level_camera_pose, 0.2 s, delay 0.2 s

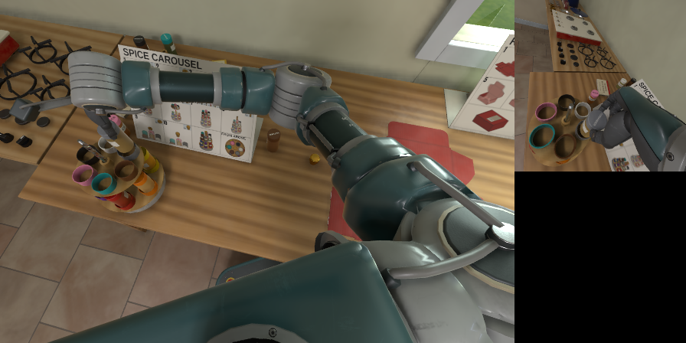R -345 458 316, -18 98 -12, -59 0 81, 22, tips 14 21 124, 14 71 125, 7 45 63, -10 43 56, -22 42 51. Base. Head -17 66. Camera 733, 0 91 41, 100 0 0
R414615329482598488441500581022t500500500i500500500m500500500r500500500l500500500 B500500500 E500500

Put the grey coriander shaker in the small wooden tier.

R414620329482598488441499580007t502519496i503482495r500499500 E501500
